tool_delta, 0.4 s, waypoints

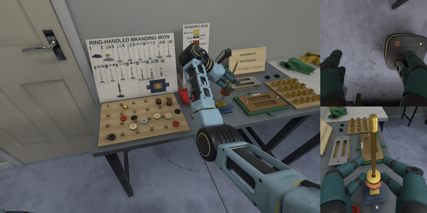R 296 357 505, 85 53 6, 7 0 -100, 32, tips 19 -24 131, 19 24 131, -19 21 132, -19 -21 132. L -402 513 36, 0 100 0, 98 0 21, 112, tips 19 66 131, 19 -66 131, -19 -66 131, -19 66 131. Base. Head -12 45. Camera 1301, 0 71 71, 100 0 0

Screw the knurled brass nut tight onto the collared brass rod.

R502499498513499492509t500495500i500505500m500506500r500495500 L500500500500500500500 B500500500
